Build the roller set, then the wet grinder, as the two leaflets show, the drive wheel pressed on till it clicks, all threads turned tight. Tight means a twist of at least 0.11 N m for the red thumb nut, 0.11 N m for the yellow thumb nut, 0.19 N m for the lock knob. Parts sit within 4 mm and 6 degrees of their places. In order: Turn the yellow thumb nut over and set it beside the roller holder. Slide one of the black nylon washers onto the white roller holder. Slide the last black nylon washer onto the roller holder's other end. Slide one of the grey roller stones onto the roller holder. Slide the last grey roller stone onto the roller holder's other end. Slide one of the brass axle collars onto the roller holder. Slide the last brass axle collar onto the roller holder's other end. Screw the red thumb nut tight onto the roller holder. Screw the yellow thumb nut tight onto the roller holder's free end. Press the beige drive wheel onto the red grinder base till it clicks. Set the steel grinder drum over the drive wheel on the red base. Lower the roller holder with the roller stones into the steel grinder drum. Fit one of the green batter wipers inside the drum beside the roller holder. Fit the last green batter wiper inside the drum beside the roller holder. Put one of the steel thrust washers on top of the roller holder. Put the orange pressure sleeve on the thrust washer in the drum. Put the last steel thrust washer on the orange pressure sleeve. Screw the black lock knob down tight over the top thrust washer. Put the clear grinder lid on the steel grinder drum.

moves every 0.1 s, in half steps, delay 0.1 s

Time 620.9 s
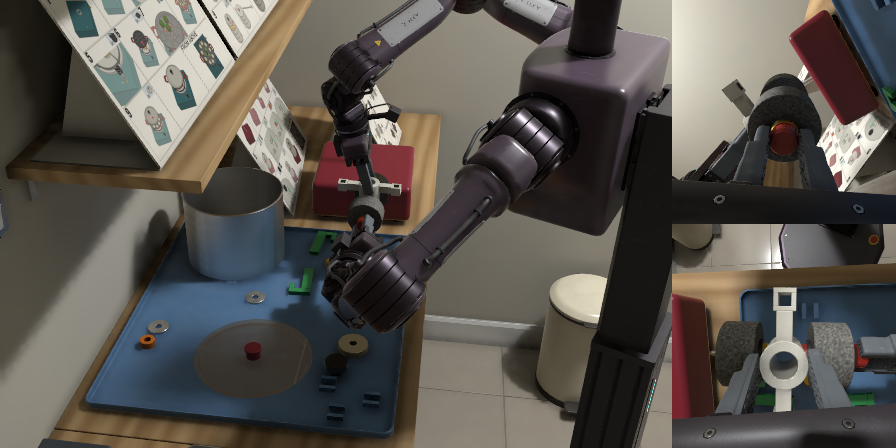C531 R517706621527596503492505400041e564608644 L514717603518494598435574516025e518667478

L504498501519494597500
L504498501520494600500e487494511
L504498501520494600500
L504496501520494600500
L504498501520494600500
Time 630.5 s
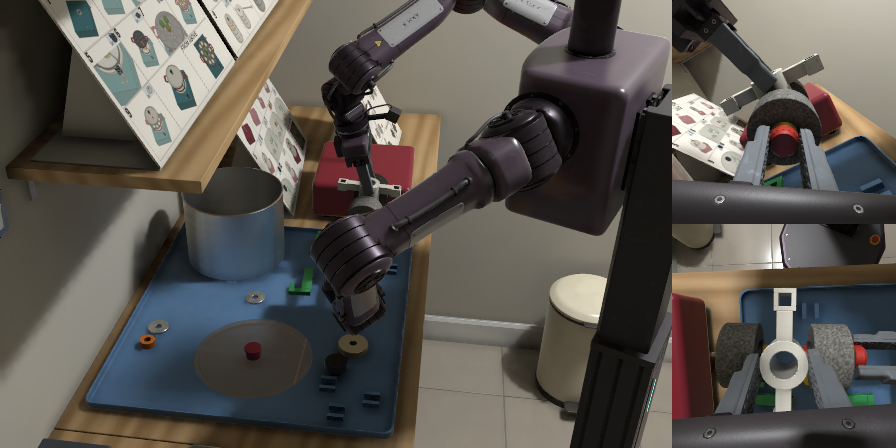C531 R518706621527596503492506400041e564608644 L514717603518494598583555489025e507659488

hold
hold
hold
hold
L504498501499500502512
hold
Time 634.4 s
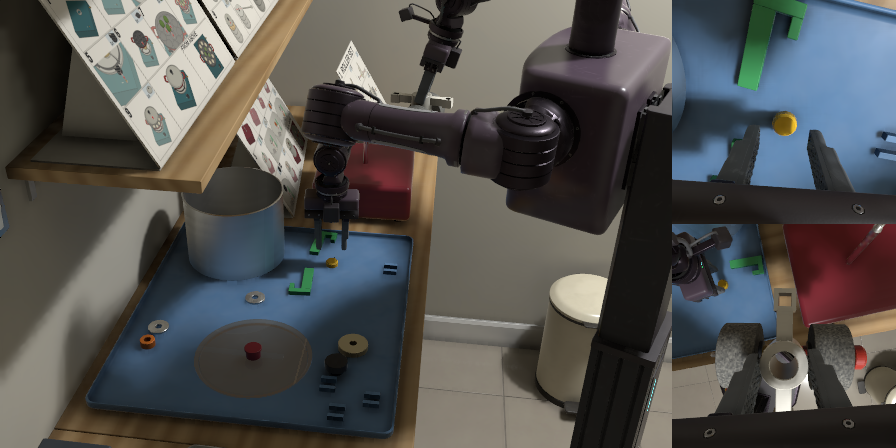C531 R545669651473596499519506598041e630594680 L498741617500600499600500498042e500635551

R512476504500464500500e519508504
R507482497502480501500e509502501
R503490495e502500501
Re497498500
hold
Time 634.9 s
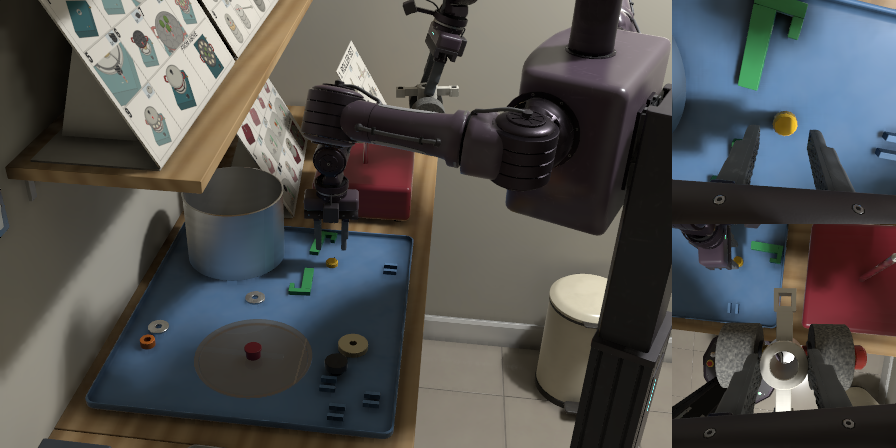C531 R547666652474596493494506600041e636597682 L498741616500600500600500497042e500635551

R502492497499500502500
hold
hold
hold
hold
R500492493 L500498493
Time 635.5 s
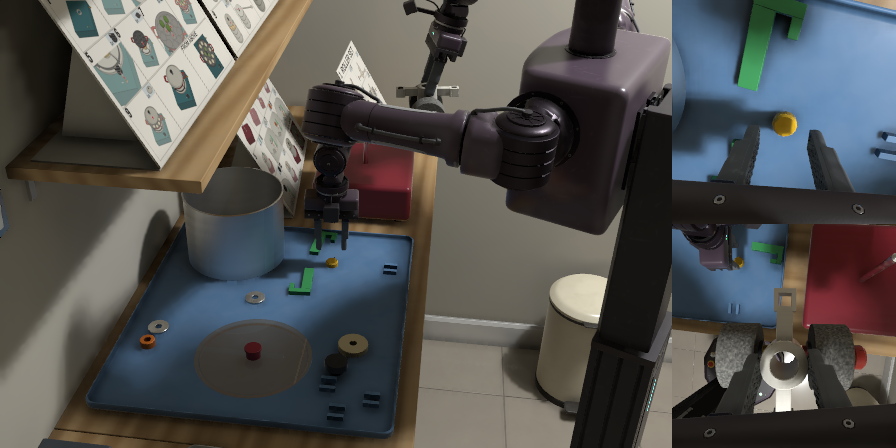C531 R547666652474596492494506600041e637598682 L498741617500600499600500497042e500635551

R500492490 L499498492
hold
hold
hold
L502506497
L503514495
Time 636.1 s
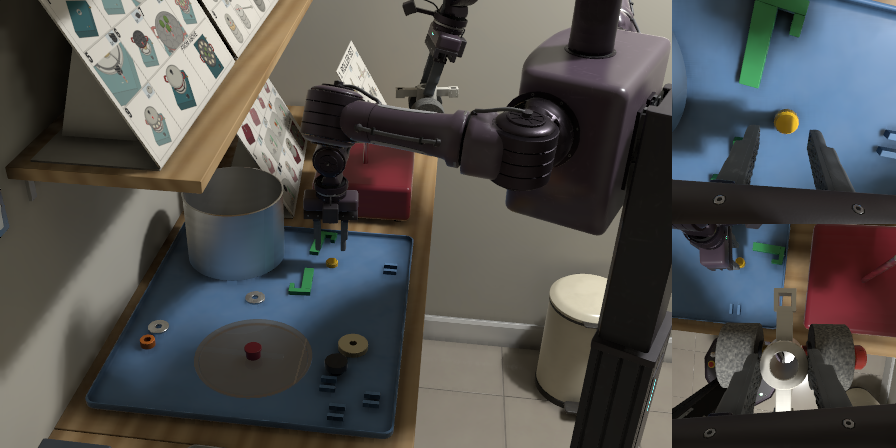C531 R547666652474596492494506600041e636597682 L497741616500600500600500497042e499635551

R501492496 L503526495
L503534495
L502534494
L502526497
L501516498
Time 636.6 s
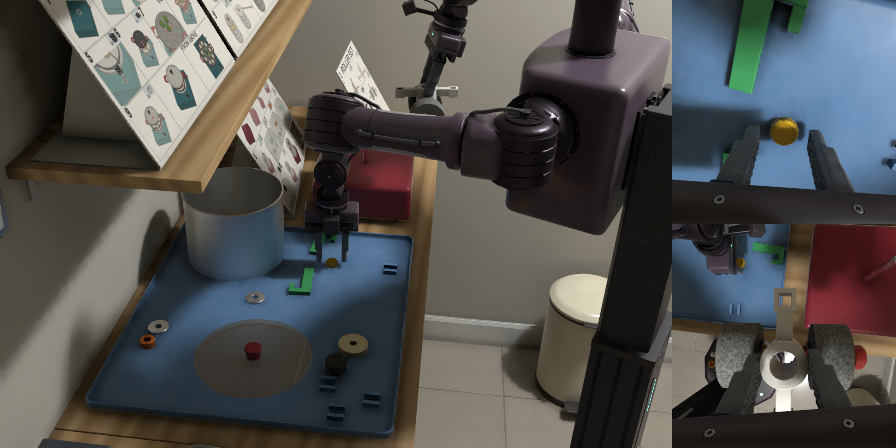C531 R546666652474596492494506600041e636597682 L498749615500600499600500497042e500640552

L502508497500500500460
L502502497502500501460
L501498496503500500460
hold
L501498496500500500468
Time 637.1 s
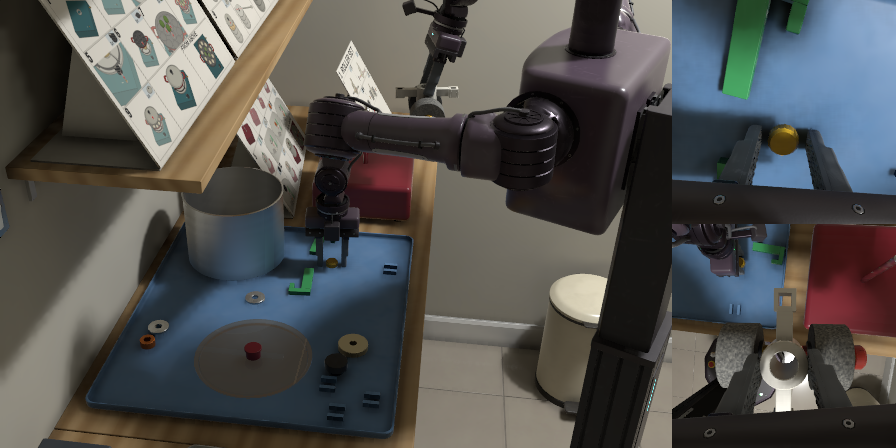C531 R547666652474596492494506600041e636597682 L498751616500600500600500497032e500642552

hold
hold
hold
hold
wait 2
R499494494 L502486497500498500500
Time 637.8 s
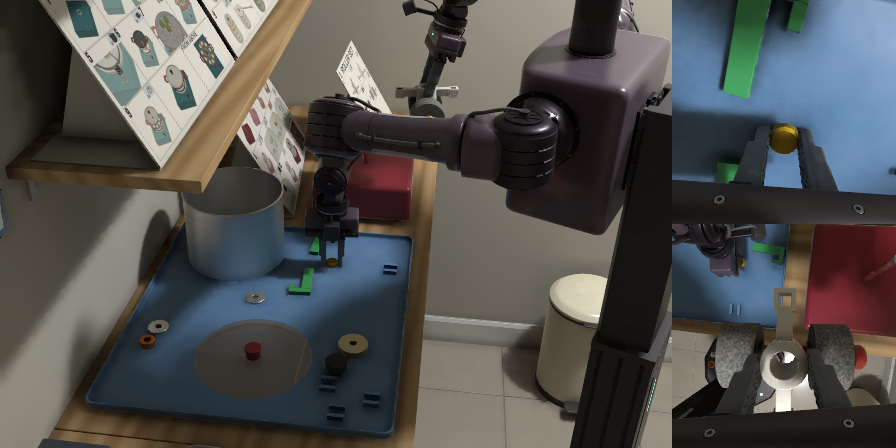C531 R546666652474596492494506600041e636597682 L498751616500600500600500497025e500642552

R497498490 L502474497503496500500
R492506484 L502458494506486499500
R487512481500502500500 L504450491508474499500
R483516478 L505456489513458495500
R481520474499502502500e465492494 L506472487517446490500
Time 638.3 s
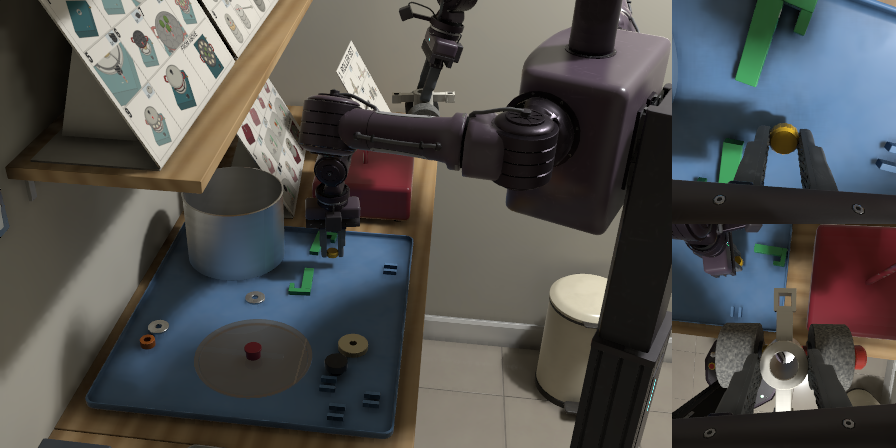C531 R544669650474596492495507600041e633597682 L498743615500600504600500509025e498638547

R480522473499504502500 L508482486518440488500
R480522476500504503500 L508486486519438487500
R480522476 L508488486519436484500
R481522474500502500500 L510488485518438481500
R481522474500504500500 L509486487518438478500
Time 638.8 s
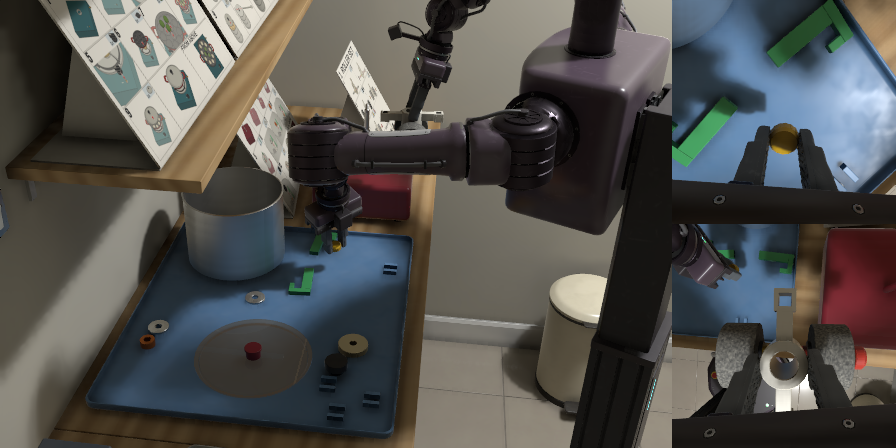C531 R538677643472596493497507600041e624596681 L500738612504597522578483560025e494642528

R481522474499504502500 L508486486516438477500
R480522476 L508486486516440474500e506516443
R482520477500502503500 L509486487515442472500e509514443
R482520477500504503500 L509486487516442467500e513518440
R482522477 L509486487516442467500e515518444
